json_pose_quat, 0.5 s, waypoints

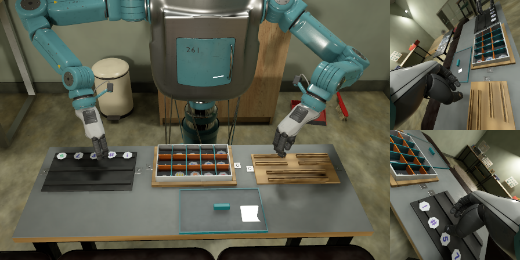R 459 -326 52, 2 1 -100, 94 33 2, 32, tips 15 24 125, 24 70 125, 6 71 126. L 528 202 118, 0 -1 -100, -64 77 0, 12, tips 13 -33 124, 21 -61 125, 4 -61 125. Base. Camera 1209 -75 784, -75 3 -66, 3 100 1
{"right": {"position": [0.459, -0.326, 0.052], "rotation": [0.005, 0.580, 0.815, 0.008], "gripper": 0.032, "thumb": [0.015, 0.024, 0.125], "index": [0.024, 0.070, 0.125], "middle": [0.006, 0.071, 0.126]}, "left": {"position": [0.528, 0.202, 0.118], "rotation": [0.001, 0.342, -0.940, 0.003], "gripper": 0.012, "thumb": [0.013, -0.033, 0.124], "index": [0.021, -0.061, 0.125], "middle": [0.004, -0.061, 0.125]}, "base": [0.000, 0.000, 0.000]}

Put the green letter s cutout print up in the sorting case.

{"right": {"position": [0.440, -0.442, 0.050], "rotation": [0.005, 0.642, 0.767, 0.003], "thumb": [0.015, 0.023, 0.124]}, "left": {"rotation": [0.001, 0.342, -0.940, 0.002], "gripper": 0.013, "middle": [0.004, -0.061, 0.126]}}
